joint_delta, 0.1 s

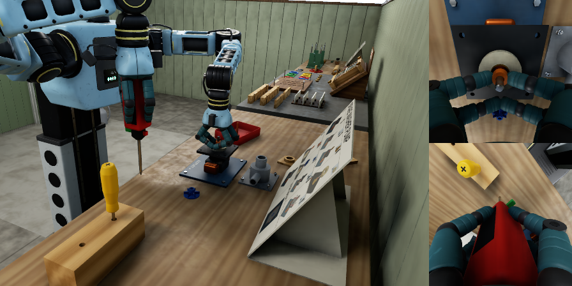R joints 130 70 -106 120 -66 101 95, 379 -270 1122, -1 3 -100, -71 71 3, 17, tips 19 -16 129, 19 17 130, -19 18 130, -19 -17 130. L joints 93 26 -102 104 -90 79 77, 422 47 927, 0 0 -100, 100 -1 0, 11, tips 19 13 108, 19 -14 109, -19 -5 108, -19 6 108. Torso joints 711. Base. Camera 762 -772 1326, -36 85 -39, 91 41 5

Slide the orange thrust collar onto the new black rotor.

R501500501500501501500485t499528483i502458469m500457469r500543468 L500501500502500500501489t500497499i500505498m500503498r500497498 B500500500
